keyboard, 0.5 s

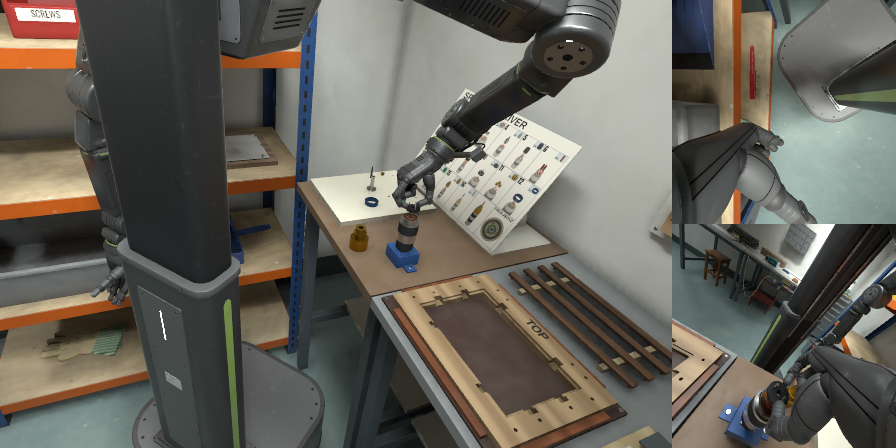R 199 441 752, 4 99 -15, -97 0 -26, 13, tips 14 21 90, 15 56 92, 5 37 55, -8 35 49, -18 34 44. L -480 750 744, -36 58 -73, -12 -81 -58, 81, tips 13 10 103, 18 -89 104, 3 -90 105, -11 -90 102, -24 -88 86. Base. Camera 1375, 5 55 83, 100 -9 0

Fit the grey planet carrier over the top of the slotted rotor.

R> a2 f2 w2 i1 q5 j3 x3
